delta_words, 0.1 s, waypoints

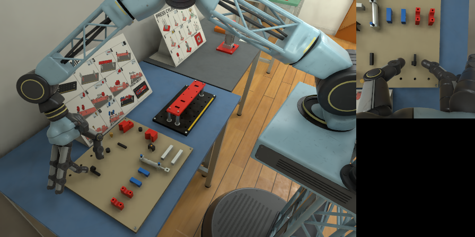R -256 629 449, 37 89 -25, -51 -3 -86, 40, tips 0 -39 176, 30 124 157, 0 25 178, -30 121 160. Camera 1547, 3 68 73, 100 -5 0

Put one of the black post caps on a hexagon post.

R left 1 tipnear 1 tipright 3 close 13t500512500i500500500m500498500r500504496
